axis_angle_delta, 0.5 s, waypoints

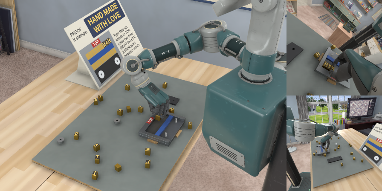R 432 -67 51, -1 -1 -100, -96 -29 1, 6, tips 15 31 124, 16 60 125, 6 44 64, -10 42 58, -22 41 52. Camera -283 707 885, 59 -57 -58, -70 -72 0

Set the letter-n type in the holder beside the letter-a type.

position: 0.2 -0.2 0.0; rotation: 0.43 -0.89 0.13 0.1; gripper: 0.0; thumb: 0.1 0.5 -0.1; index: 0.1 -0.5 -0.1; middle: 0.0 0.0 0.1; ring: 0.0 0.0 0.0; little: 0.1 -0.1 0.0
